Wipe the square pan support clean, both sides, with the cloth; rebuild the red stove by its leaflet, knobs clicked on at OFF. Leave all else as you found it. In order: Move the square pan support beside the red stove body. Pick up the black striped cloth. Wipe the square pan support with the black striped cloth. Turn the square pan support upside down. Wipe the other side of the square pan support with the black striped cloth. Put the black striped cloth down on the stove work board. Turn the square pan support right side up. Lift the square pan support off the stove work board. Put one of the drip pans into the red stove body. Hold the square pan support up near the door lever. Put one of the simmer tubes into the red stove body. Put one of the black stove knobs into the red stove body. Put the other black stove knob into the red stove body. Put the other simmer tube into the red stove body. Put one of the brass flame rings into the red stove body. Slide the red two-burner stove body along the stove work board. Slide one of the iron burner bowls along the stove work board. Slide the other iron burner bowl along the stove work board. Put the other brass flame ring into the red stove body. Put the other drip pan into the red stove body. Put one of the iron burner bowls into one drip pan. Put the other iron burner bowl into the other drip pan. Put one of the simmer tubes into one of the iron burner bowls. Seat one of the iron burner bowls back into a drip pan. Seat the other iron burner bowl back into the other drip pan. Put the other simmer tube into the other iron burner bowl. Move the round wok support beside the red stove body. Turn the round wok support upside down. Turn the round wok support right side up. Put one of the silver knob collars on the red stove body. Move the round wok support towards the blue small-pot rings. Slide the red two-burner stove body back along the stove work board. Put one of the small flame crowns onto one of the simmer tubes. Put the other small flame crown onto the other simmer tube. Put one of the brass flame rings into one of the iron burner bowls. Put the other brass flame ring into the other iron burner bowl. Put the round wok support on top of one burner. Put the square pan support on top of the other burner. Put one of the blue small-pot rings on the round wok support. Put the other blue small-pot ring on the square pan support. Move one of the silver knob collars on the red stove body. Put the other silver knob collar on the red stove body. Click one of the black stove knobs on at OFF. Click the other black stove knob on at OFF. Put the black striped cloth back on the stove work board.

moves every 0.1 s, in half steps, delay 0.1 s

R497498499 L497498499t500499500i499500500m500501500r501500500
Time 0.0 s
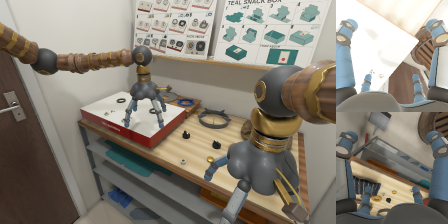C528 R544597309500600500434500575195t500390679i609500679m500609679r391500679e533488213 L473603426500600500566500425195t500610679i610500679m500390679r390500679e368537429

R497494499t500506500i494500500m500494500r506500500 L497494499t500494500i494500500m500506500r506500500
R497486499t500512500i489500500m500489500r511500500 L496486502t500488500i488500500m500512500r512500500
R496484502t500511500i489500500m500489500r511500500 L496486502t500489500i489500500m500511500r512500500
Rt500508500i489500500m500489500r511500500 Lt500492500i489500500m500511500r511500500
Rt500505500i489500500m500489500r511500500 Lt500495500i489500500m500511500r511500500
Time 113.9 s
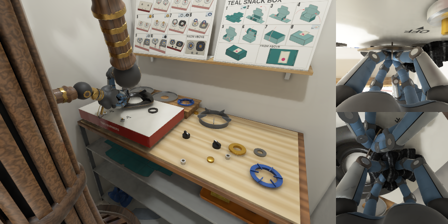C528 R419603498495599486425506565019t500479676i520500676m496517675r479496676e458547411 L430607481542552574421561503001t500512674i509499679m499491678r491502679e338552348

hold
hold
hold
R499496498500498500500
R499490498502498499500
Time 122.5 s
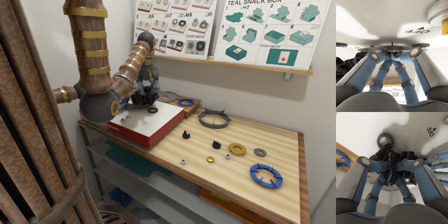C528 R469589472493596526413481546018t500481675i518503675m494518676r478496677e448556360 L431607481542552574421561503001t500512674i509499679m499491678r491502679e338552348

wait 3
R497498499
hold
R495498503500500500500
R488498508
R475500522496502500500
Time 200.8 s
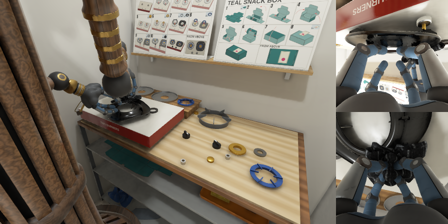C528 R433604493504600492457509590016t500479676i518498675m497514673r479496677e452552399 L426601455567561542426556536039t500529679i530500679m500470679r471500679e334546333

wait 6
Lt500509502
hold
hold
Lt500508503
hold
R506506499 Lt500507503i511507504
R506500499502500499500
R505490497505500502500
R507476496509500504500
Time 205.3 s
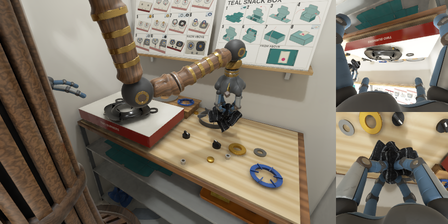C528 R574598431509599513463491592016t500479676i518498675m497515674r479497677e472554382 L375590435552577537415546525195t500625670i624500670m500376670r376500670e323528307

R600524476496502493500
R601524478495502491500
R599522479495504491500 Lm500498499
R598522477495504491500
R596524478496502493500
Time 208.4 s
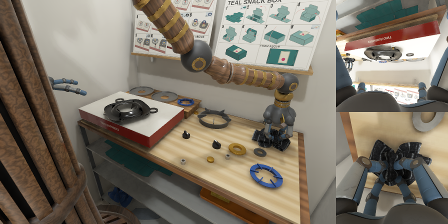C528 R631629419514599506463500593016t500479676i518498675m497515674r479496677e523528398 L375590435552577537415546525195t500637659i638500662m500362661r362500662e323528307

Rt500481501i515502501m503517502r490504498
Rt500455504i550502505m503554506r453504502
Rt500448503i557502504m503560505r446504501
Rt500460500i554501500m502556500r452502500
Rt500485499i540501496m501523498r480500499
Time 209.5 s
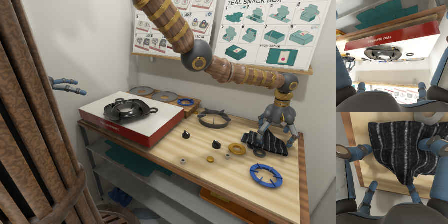C528 R631628419514599505464500593131t500425679i590501676m500575679r425500679e523528398 L375590435552577537415546525195t500637659i638500662m500362661r362500662e323528307

Ri494499503
Ri492499503
Ri490499502
Ri488499502
Ri487500501
Ri488500501
Ri490500501
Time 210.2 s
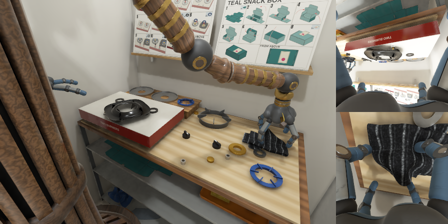C528 R631628419513599505464500593131t500425679i580500679m500575679r425500679e524528398 L375590435552577537415546525195t500637659i638500662m500362661r362500662e323528307

Ri492500501
R497498499i494500500
R497492499
R499480498500500496500i497500500
R499464498i499500500
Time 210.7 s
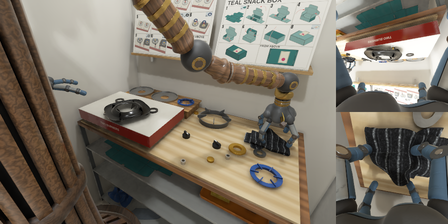C528 R631628419513599505464500593131t500425679i571500679m500575679r425500679e522528398 L375590435552577537415546525195t500637659i638500662m500362661r362500662e323528307

R491452500
R481448498502500499500t500498500i504500500m500501500r498500500
R461448495503498501500t500493500i511500500m500507500r492500500
R442452492504496503500t500488500i517500500m500513500r487500500
R420458489505496504500t500484500i519500500m500516500r484500501
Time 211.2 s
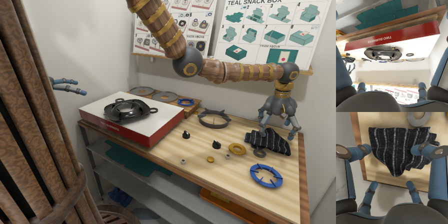C528 R627616419515599506463500593135t500422679i574500679m500577679r423500679e514535399 L375590435552577537415546525195t500637659i638500662m500362661r362500662e323528307

R406462487505496506500t500483499i519500499m500517499r483500500
R397464487505494506500t500481500i518500500m500518500r482500500
R394466487505494506500t500485500i517500499m500517499r483500499
R394466487506494508500t500491501i511500500
R397466487506494508500t500496500m500505500r495500500
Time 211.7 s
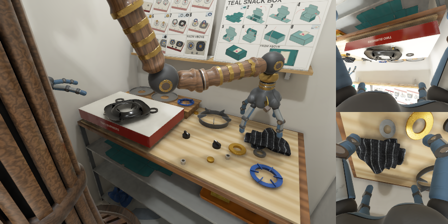C528 R602606416512599511459495591191t500394679i605500679m500605679r395500679e492548391 L375590435552577537415546525195t500637659i638500662m500362661r362500662e323528307

R407470489505496506500
R420474489504496507500
R442480492504496507500
R461488495
R480494497
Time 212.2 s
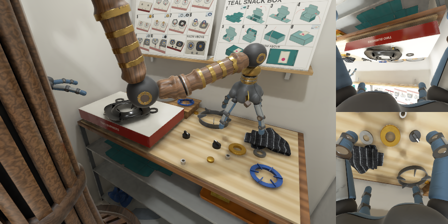C528 R580598414508599515456490589195t500390679i610500679m500610679r390500679e476554380 L375590435552577537415546525195t500637659i638500662m500362661r362500662e323528307

hold
hold
hold
Rt500496498i504500498m500504498r496500498
R497498499t500487492i513500493m500513493r487500493
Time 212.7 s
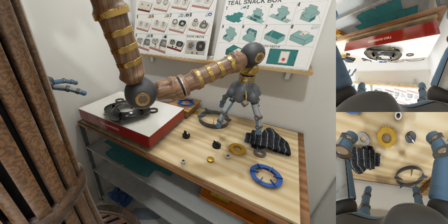C528 R578598414506599515456489589195t500390679i610500679m500610679r390500679e475554379 L376590435552577537415546525195t500637659i638500662m500362661r362500662e323528307

Rt500479485i522500487m500522487r478500487
Rt500478483i524500485m500523485r477500485
Rt500484488m500517489r483500489
Rt500494494
Rt500499498
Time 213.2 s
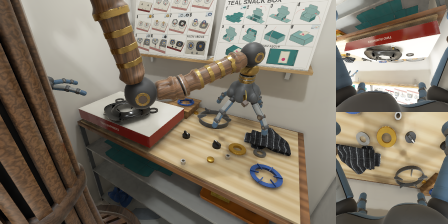C528 R578598414506599515456489589195t500364661i635500664m500635664r365500664e476554379 L375590435552577537415546525195t500637659i638500662m500362661r362500662e323528307

Rm500501499r499500499
R496498500
R487498502
R474496506
R453494513
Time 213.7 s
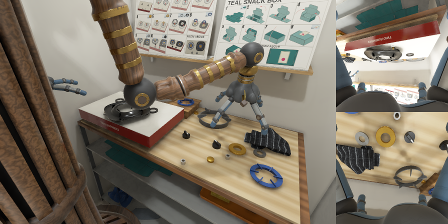C528 R576598414506599515456489589195t500363659i638500662m500638662r362500662e475554379 L375590435552577537415546525195t500637659i638500662m500362661r362500662e323528307

R434494520
R414492526
R401492530503500501500
R395492531
R395492531
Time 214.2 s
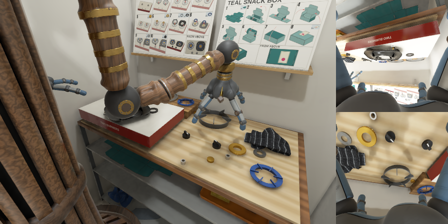C528 R555596421507598516457489589195t500363659i638500662m500638662r362500662e463557368 L375590435552577537415546525195t500637659i638500662m500362661r362500662e323528307

R396492533
R396494533
R396494533
R396492533
R396492533502500504500
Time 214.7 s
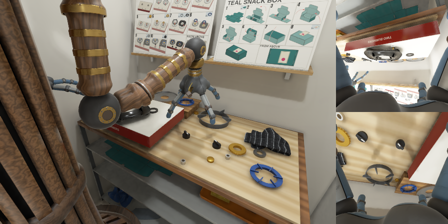C528 R527594430507598516457489589195t500363659i638500662m500638662r362500662e451556352 L375590435552577537415546525195t500637659i638500662m500362661r362500662e323528307

R396492533
R397494535
R397498535499500503500
R397500537
R398502538497498504500
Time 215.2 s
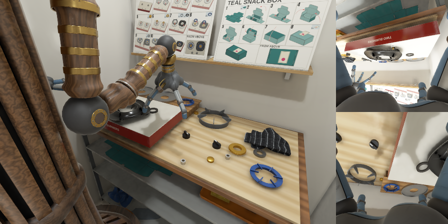C528 R499593440507599516458488590195t500363659i638500662m500638662r362500662e446554343 L375590435552577537415546525195t500637659i638500662m500362661r362500662e323528307

R399504540495498503500
R399508540495500503500
R399510540496500505500
R399508540496498505500
R401506539496498505500
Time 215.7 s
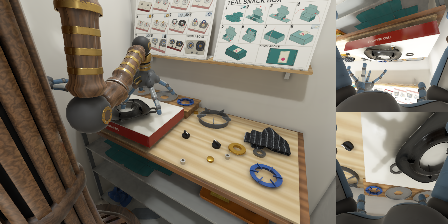C528 R471595451505599511458492590195t500363659i638500662m500638662r362500662e447554344 L375590435552577537415546525195t500637659i638500662m500362661r362500662e323528307

R400508538494498505500
R403510538493500504500
R410512535493500504500
R427514528494498505500
R446514521494498505500
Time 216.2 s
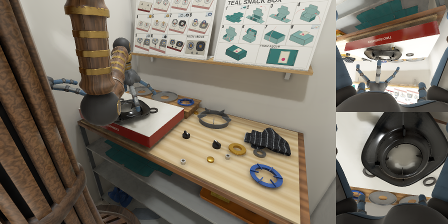C528 R445598461503600505458497591195t500363659i638500662m500638662r362500662e450556357 L375590435552577537415546525195t500637659i638500662m500362661r362500662e323528307

R469512514493500504500
R485510506496500505500
R496506500497500504500
hold
hold
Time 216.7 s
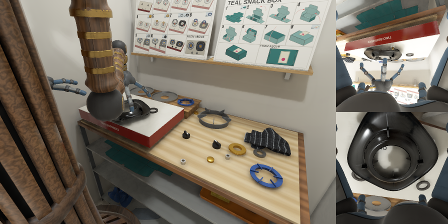C528 R439601463500600500458500591195t500363659i638500662m500638662r362500662e451557364 L375590435552577537415546525195t500637659i638500662m500362661r362500662e323528307

hold
hold
R502500499
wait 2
R502502499
R502508499
R502514499500502500500
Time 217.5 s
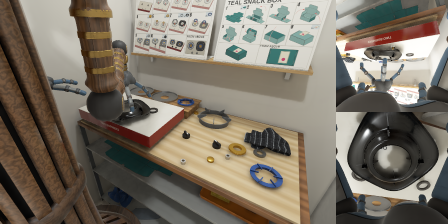C528 R439601463500600500458500591195t500363659i638500662m500638662r362500662e451557364 L375590435552577537415546525195t500637659i638500662m500362661r362500662e323528307

R501520497500504500500
R501526497
R501528497500502500500
R502528499
R499526498
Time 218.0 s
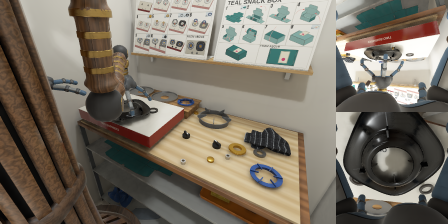C528 R440607464500600500460500592195t500363659i638500662m500638662r362500662e451557362 L375590435552577537415546525195t500637659i638500662m500362661r362500662e323528307

R499522498
R501518497
R502512499
R500506500t500503503i497500501m500496502r504500502
Rt500509508i491500505m500490505r510500505
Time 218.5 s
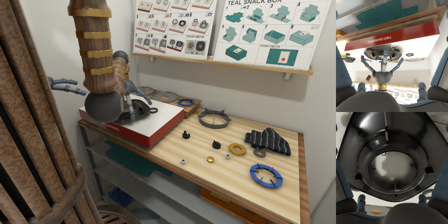C528 R440613464500600500460500592195t500363659i638500662m500638662r362500662e451557361 L375590435552577537415546525195t500637659i638500662m500362661r362500662e323528307

R499500498t500512510i488500507m500487507r513500507
Rt500510508i488500507m500488507r512500507
Rt500499499i502500498m500501499r503500502
Rt500512504i481500508m500480509r519500508
Rt500528509i455500514m500454514r544500513
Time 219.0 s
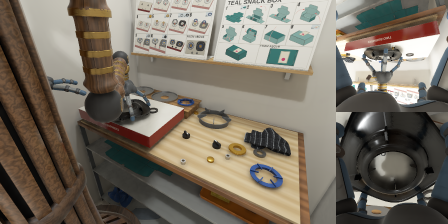C528 R439613464500600500460500592195t500371667i630500666m500630666r372500667e451557361 L375590435552577537415546525195t500637659i638500662m500362661r362500662e323528307

Rt500542512i434500515m500433514r564500513
hold
Rr563500512
hold
R498518492t500536509i441500507m500443506r560500507
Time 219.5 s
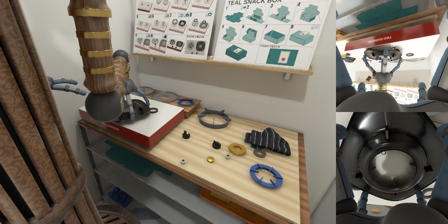C528 R440610464499600500459499591195t500384671i616500673m500613673r384500672e451556362 L375590435552577537415546525195t500637659i638500662m500362661r362500662e323528307

R499510494t500530508i451500507m501452507r548500507 L501500502498500501500
R502492495500502500500t500523507i462499508m501463508r537500508
R504472494501502502500t500516505i473499507m502474507r527501507
R510452497507500505500t500509503i484500505m502485505r516501505
R519446497513496509500t500502501i494500502m502496502r505501502 L501498497
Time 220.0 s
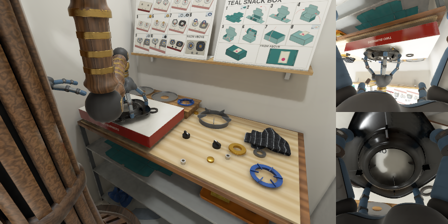C528 R440608464500600501460499592195t500384673i615500673m498612674r388499674e451557361 L375590436552577537415546525195t500637659i638500662m500362661r362500662e323528307

R531452495519494515500t500497499i502500499m501503499r497501499
R544460493525494519500t500500501i500500502m501503501r497500501
R553470493532492522500t500501503i503500502m500505501r495500501
R553474493532492524500t500497500i505500499m500507498r493500498
R534484496522494516500t500495498i506500498r493500497
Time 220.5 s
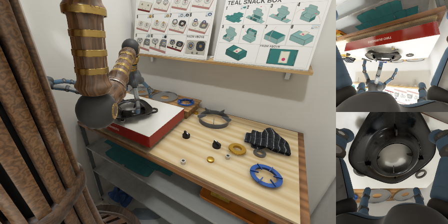C528 R448596463484597520456475586195t500385675i613500675m500613676r388500676e449555350 L375590435552577537415546525195t500637659i638500662m500362661r362500662e323528307

R513494498m500505497
hold
R498500501500500500500i501500499
hold
R496498497499504498500
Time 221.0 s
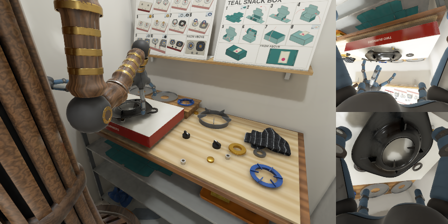C528 R452594463477593529456464582195t500380673i619500673m500620673r381500673e447554345 L375590435552577537415546525195t500637659i638500662m500362661r362500662e323528307

R490496494497508495500
R475492490495514491500
R462488488494522485500
R454486485493530481500
R446484483491534478500
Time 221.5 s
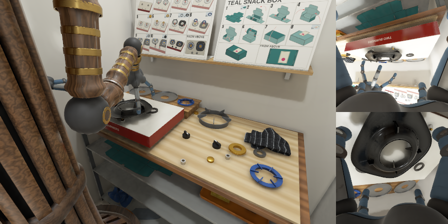C528 R448592462486595528463469588195t500380673i619500673m500620673r381500673e446554343 L375590435552577537415546525195t500637659i638500662m500362661r362500662e323528307

R447484484491532478500
R454486485493530481500
R467488488494522485500
R478492491495514491500
R489496497498508496500
